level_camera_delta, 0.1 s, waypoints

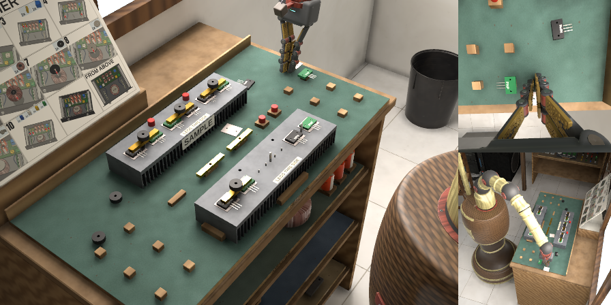R 138 856 1286, -11 98 -14, -80 -1 60, 3. Base. Camera 890, -1 67 74, 100 2 0

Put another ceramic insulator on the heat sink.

R506503507500500500503 B500500500
